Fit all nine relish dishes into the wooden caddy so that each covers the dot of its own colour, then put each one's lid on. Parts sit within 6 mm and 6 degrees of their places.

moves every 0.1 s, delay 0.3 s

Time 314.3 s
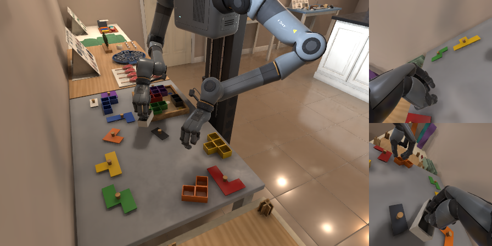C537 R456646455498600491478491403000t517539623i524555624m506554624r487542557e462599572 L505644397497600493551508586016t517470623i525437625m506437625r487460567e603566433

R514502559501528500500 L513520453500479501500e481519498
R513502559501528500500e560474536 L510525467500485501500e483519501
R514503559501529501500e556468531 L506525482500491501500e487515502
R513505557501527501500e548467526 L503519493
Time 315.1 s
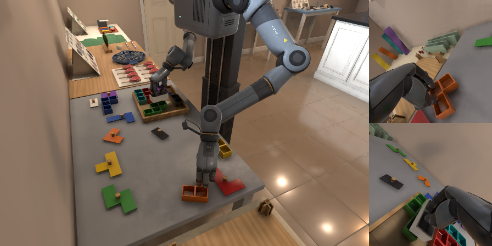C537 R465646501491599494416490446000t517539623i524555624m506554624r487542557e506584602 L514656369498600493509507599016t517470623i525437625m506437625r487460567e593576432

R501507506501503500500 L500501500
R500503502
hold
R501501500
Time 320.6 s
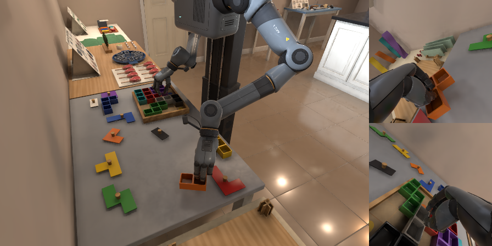C537 R465646513492600500410493456015t516531623i525563625m506562625r487541567e513576608 L510649375497600492521508597000t517462623i524446625m506446624r487459557e597571432

R443498513500500499500 L472500551500531500500e499494494
R443499513500501499500 L472500551500531501500e496496492
R443498513500501498500 L472500551501531501500e492497489
R444499514 L473501552501531501500e487498486
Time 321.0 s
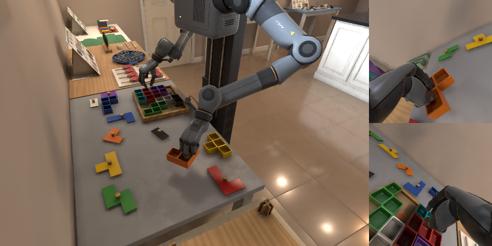C537 R442641519495600500410496456015t516531623i525563625m506562625r487541567e500579611 L498646397494600494561508578000t517462623i524446625m506446624r487458557e599567430

R449499513500500499500 L472500551500531501500
R456499511500500498500 L472500551500532500500
R467499508 L472500551501531500500
R477500505500500499500 L472500551501531501500
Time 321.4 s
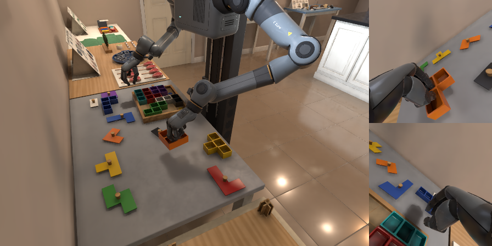C537 R418641524498600500410498457015t516531623i525563625m506562625r487541567e484580612 L487646419491600497590509543000t517462623i524446625m506446624r487458557e594566425

R488500503 L472499551501531501500
L472499551501531500500
L471499551501531500500e443495476
R500500500 L471499551501532501500e435492478
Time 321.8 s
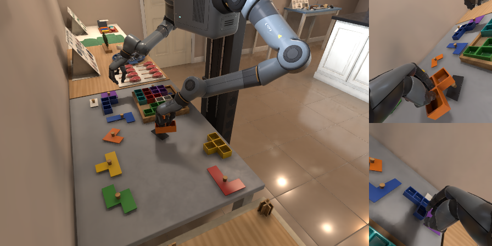C537 R406641527500600500410500456015t516531623i525563625m506562625r487541567e477580612 L476646438490600500599510504000t517462623i524446625m506446624r487458557e585567418

L470499551501531501500e428488482
L470499551501531500500e420483488
L470499551500531500500e411475496
L471500551500531500500e404465507
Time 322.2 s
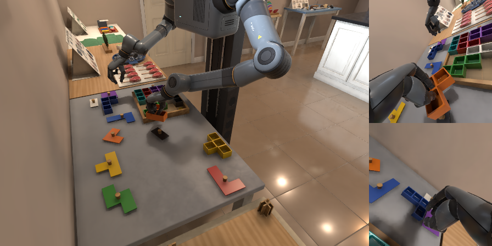C537 R405641527500600500410500456015t516531623i525563625m506562625r487541567e476579612 L464646461491599505591511459000t517462623i524446625m506446624r487458557e562566409

L473501546500528500500
L476502539500524500500
L482505528500518500500
L487506517500511501500
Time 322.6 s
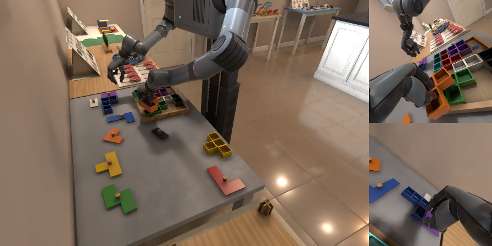C537 R405641527500600500410500456015t516531623i525563625m506562625r487541567e476580612 L452646483493599510563512423000t517462623i524446625m506446624r487458557e526557407

L494505508500505501500
L499502502
hold
L500500499
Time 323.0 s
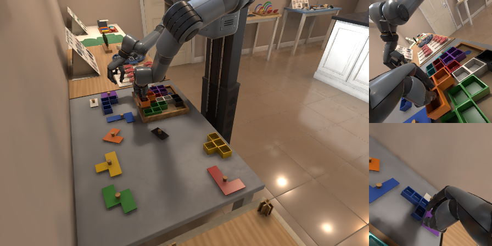C537 R404641528500600500410500457015t516531623i525563625m506562625r487541567e476580612 L444649497496599511539512409000t517462623i524446625m506446624r487458557e496541421

hold
hold
hold
hold
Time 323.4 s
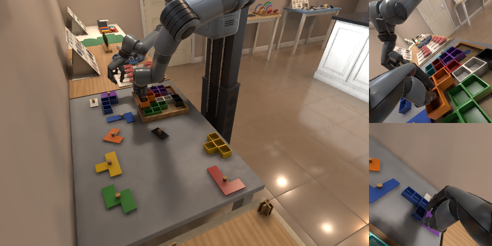C537 R405641527500600500410500456015t516531623i525563625m506562625r487541567e476580612 L444650497496599511538512408000t517462623i524446625m506446624r487458557e494541423

hold
hold
L500500500
L501502502501502498500
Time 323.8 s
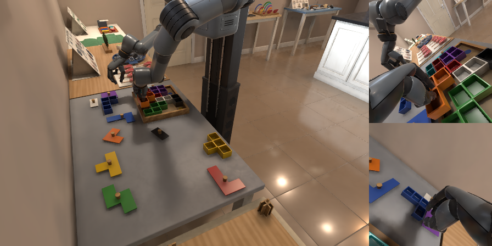C537 R405641528500600500410500456015t516531623i525563625m506562625r487541567e476580612 L444650497496599511538512408000t517462623i524446625m506446624r487458557e494541423

L502504503501503497500
L501504501500503497500
L501504499500502498500
L500504498500501499500
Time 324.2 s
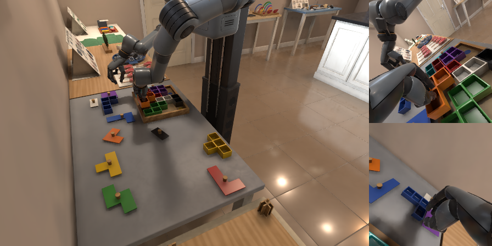C537 R405641527500600500410500456015t516531623i525563625m506562625r487541567e476580612 L445650497497599512537512408000t517462623i524446625m506446624r487458557e492539425

L501505499
L501505500
L502505501
L503505502500501500500
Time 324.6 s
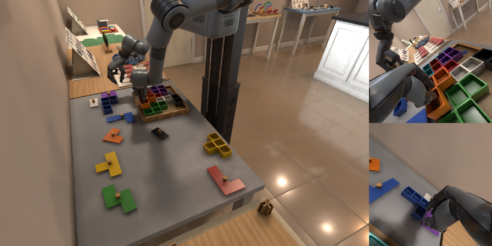C537 R405641528500600500410500456015t516531623i525563625m506562625r487541567e476580612 L445652497501599512535511407000t517462623i524446625m506446624r487458557e487535431

L502505502m500513493r500499500
L501505500
L501505499
L501505500
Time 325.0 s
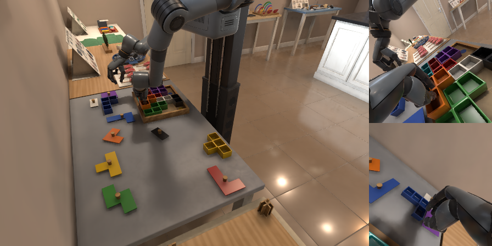C537 R405641527500600500410500456015t516531623i525563625m506562625r487541567e476580612 L446655498501599512534511407000t517462623i524446625m506446624r487458557e487537432

L500505500
L500505500
L499505500
L499505500
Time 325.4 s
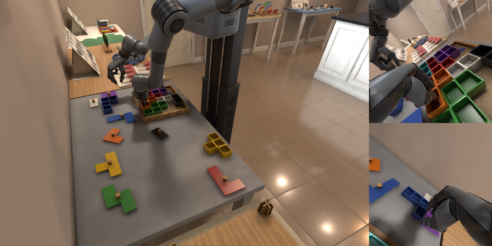C537 R405641527500600500410500456015t516531623i525563625m506562625r487541567e476580612 L446657498501599512534511407000t517462623i524446625m506446624r486457557e487539432

L500505499
L500504499
hold
hold
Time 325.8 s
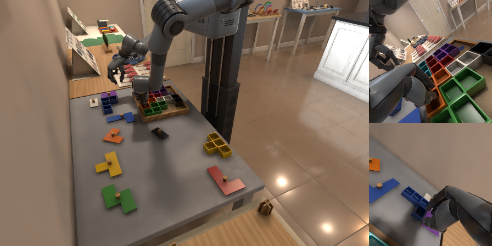C537 R405641527500600500410500456015t516531623i525563625m506562625r487541567e476580612 L446660498501599512534511407000t517462623i524446625m506446624r486457557e487541434

hold
Lt502481492i499511495m500508496
Lt500497499i500502499m500502499
Lt500501500i500499500m500499500
Lt500501500i500499500m500499500
Lt500501500i500498500m500498500
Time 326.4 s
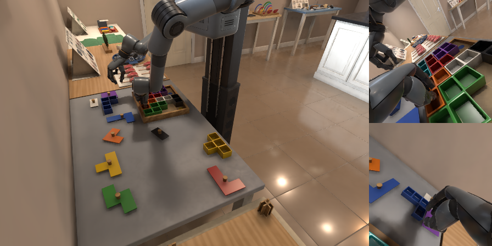C537 R405641527500600500410500456015t516531623i525563625m506562625r487541567e476580612 L445661498501599512534511407000t516463623i524446625m506446624r486457557e487542434

L500499500t500502500i500498500m500498500
L500495500t500505500i501493500m500494500r500501503
L500491500i501494500m500494500r500501505
L500486500t501502500r500501505
L501481499i500499500r500501505
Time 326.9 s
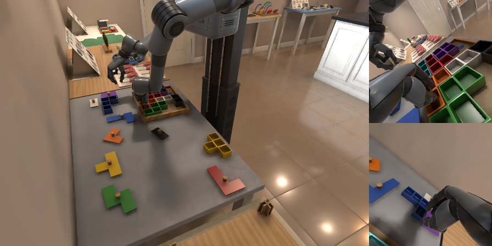C537 R405641527500600500410500456015t516531623i525563625m506562625r487541567e476579612 L445660498501599512534511407007t516466623i524442625m506443625r486457557e487541434

L507476494500496500500r500501504
L515476489500492500500r500501504
L525480482500488500500
L534486474500484500500e588544445
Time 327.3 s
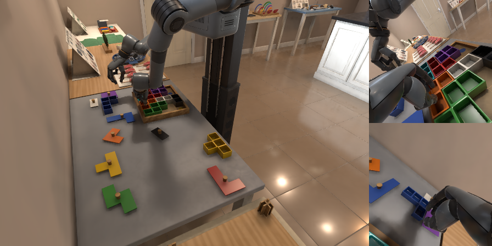C537 R405641528500600500410500456015t516531623i525563625m506562625r487541567e476579612 L446653497501599512535511407015t517469623i525437625m506438625r487459563e490537427

L540493466500480500500
L543498464500477500500
L545501463499475500500
L547501463499474500500
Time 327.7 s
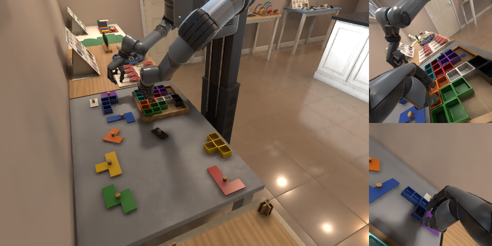C537 R405641528500600500410500456015t516531623i525563625m506562625r487541567e476579612 L455646490498599512550511414015t517469623i525437625m506437625r487459566e514547409

L548502462499474500500
L548502462500475500500
L546502463500475500500
L544501465500476500500
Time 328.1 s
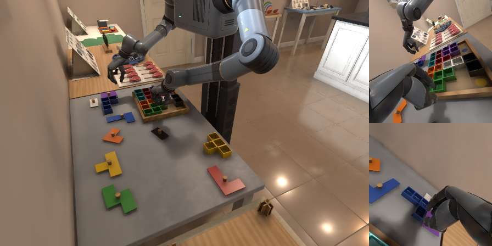C537 R405641527500600500410500456015t516531623i525563625m506562625r487541567e476579612 L473644474494599509577510437015t517469623i525437625m506437625r487459567e558560405

L542502467500477500500e556484531
L539502469500478500500
L537502471500479500500
L535501472500480500500
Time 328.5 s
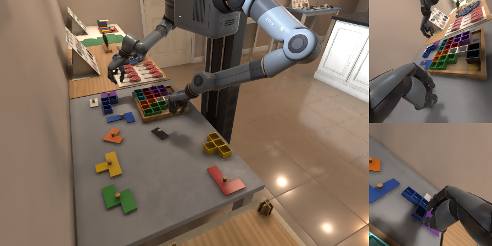C537 R405641527500600500410500456015t516531623i525563625m506562625r487541567e476579612 L493644457492599506595510470015t517469623i525437625m506437625r487459567e591556416

L534502473499481500500
L532502474499482500500
L532504474500481500500
L532508474500481500500
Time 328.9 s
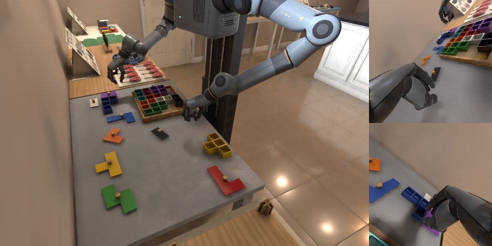C537 R405641527500600500410500456015t516531623i525563625m506562625r487541567e476579612 L509644443491600503600509500015t517469623i525437625m506437625r487459567e609549431

L531515475500482500500
L528523478500484499500
L519525485500489499500
L509523492500494500500
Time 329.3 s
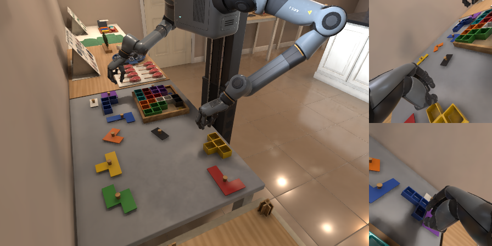C537 R405641527500600500410500456015t516531623i525563625m506562625r487541567e476579612 L523646431491600499596509526015t517469623i525437625m506437625r487459567e620547448

L503515497500497500500
L501507500
L500502501
hold
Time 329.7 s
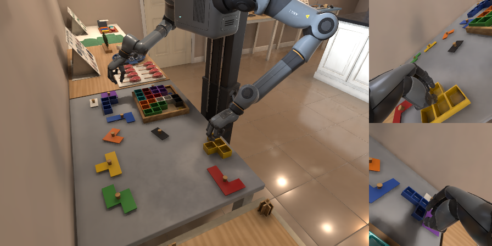C537 R405641527500600500410500456015t516531623i525563625m506562625r487541567e476579612 L531655424492600498591508542015t517469623i525437625m506437625r487459567e621555460

hold
hold
hold
L499504499
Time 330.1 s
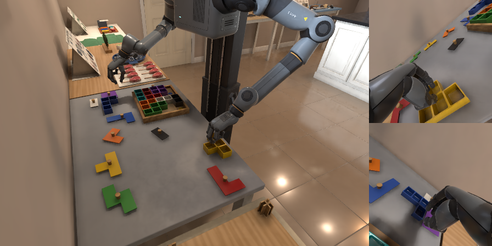C537 R405641527500600500410500456015t516531623i525563625m506562625r487541567e476579612 L532657424492600498590508543015t517469623i525437625m506437625r487459567e621556461

L499508499499500500500
L499511499
L499512500
L500512500
L499510500
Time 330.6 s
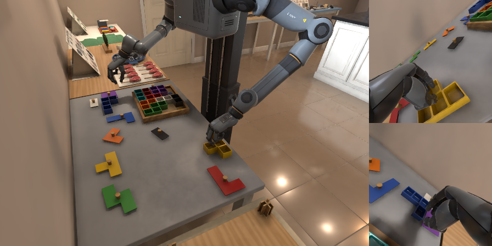C537 R405641527500600500410500456015t516531623i525563625m506562625r487541567e476579612 L531660424492600497590508543015t517469623i525437625m506437625r487459567e620559462

L500507500
hold
L500501500
hold
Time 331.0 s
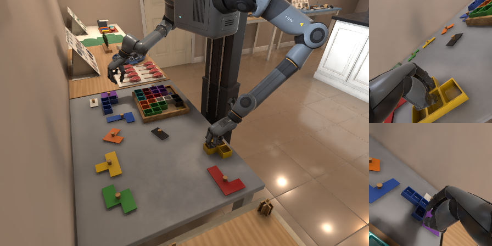C537 R405641527500600500410500456015t516531623i525563625m506562625r487541567e476579612 L531664424492600497590509543015t517469623i525437625m506437625r487459567e619562463

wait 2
L500500500t500496500i499505500m500505500
hold
Lt500496500i499506500m500505500
Lt500497500i499506500m500505500
Lt500497500i499506500m500505500
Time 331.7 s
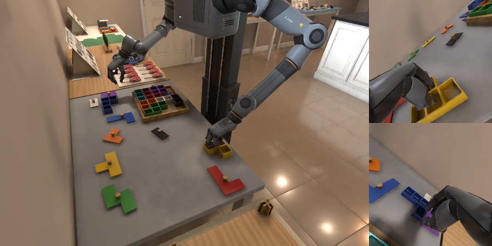C537 R405641527500600500410500456015t516531623i525563625m506562625r487541567e476579612 L531665424492600497590508543011t517467623i525440625m506440625r487459567e618563463

Lt500498500i500502499
R499501499500503500500 L501497500t501489496i499506497m500505497r500500499
R498502498500507500500 L501493500t503477490i499512494m500510493r500500497
R495505496500513501500 L500485500t504468484i499516492m500514491
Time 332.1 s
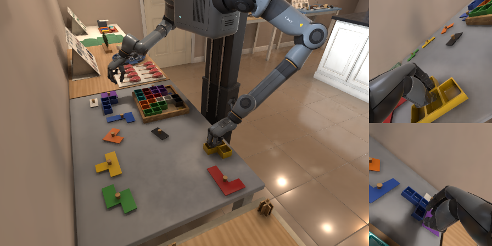C537 R405641527500600500410500456015t516531623i525563625m506562625r487541567e476579612 L531665424492600497590509543003t517465624i524445626m506445625r487459567e618563463

R492508494500520501500 L500478500i499516493r500500497
R489509492500525501500e507527466 L496472505500504500500i499517493m500513493r500500497
R488510491500528501500e503526461 L490468515500510500500t504470486r500500497
R488511490501529501500e501525458 L481471528500517500500t504471486r500500497
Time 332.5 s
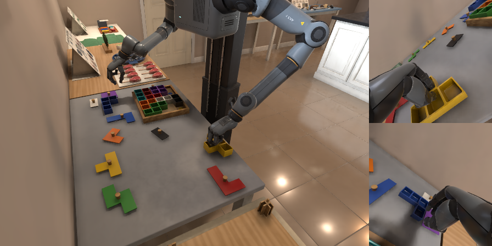C537 R404642527500600500406500466015t516531623i525563625m506562625r487541567e478584608 L531661424492600497590508543000t517463623i524446624m506446624r487459564e619560462

R488511490501529501500 L473481540500525501500
R487511491501529502500 L470490545500528501500r500499497
R487511491501529502500 L471496543500527500500
R487511490501529501500e487511457 L473499540500525500500
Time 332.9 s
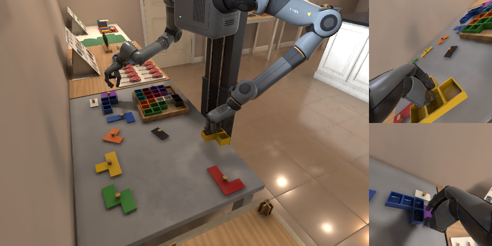C537 R398647522498600501401498511015t516531623i525563625m506562625r487541567e480597587 L525648433491600498596509525000t517462623i524446625m506446624r487459560e620548450

R488511490501529501500e475505465 L474500538501524501500i499517492r500499499
R488511491501529501500e467501471 L474500538501524501500
R487511492501529500500e465498470 L473499539501525500500e455511458
R487510492501528500500e469496468 L471499542501527500500e451517464
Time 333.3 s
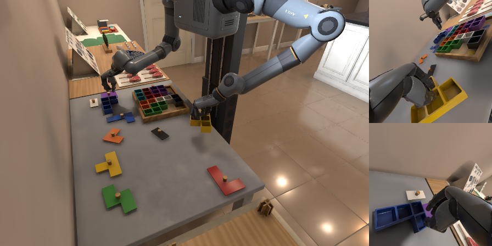C537 R394651519497600502412496547015t516531623i525563625m506562625r487541567e478602573 L514646449491600501599509490000t517462623i524446625m506446624r487458558e613549435

R489509492501525500500e477495466 L469499546501529500500e445523470
R491507494501520500500 L468500549501530500500e434523471
R494506495501514501500 L467499550501531500500
R497505498501508501500 L469500547500530500500
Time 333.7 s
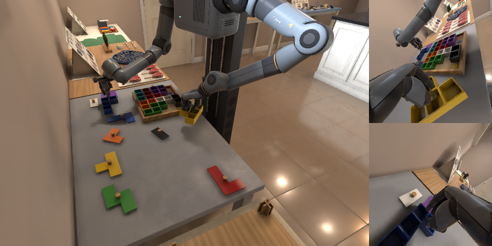C537 R388656514497600506444494583015t516531623i525563625m506562625r487541567e462601556 L501647469491599505586511451000t517462623i524446625m506446624r486458557e589557415

L471502544500527500500
R499501501 L476505536501522500500
R500501501 L483507525501516500500
L490506514500509500500
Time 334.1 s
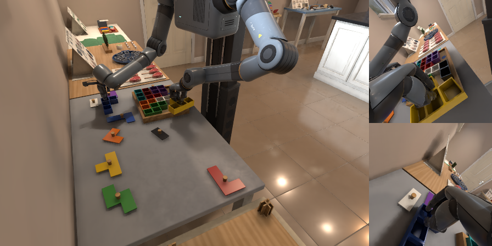C537 R386659512498600508460492591015t516531623i525563625m506562625r487541567e459599549 L488647489494599509557511419000t517462623i524446625m506446624r486458557e555564407

L496504506500504500500
R501499499
hold
hold
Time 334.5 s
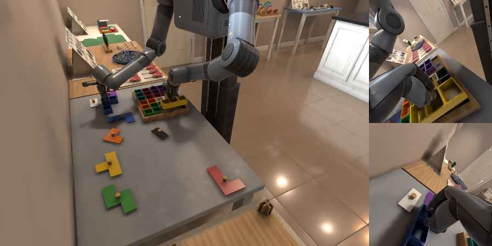C537 R386659513498600508460492591015t516531623i525563625m506562625r487541567e459599549 L482649499496599511541512409000t517462623i524446625m506446624r486458557e539564407

hold
hold
L500500500
hold
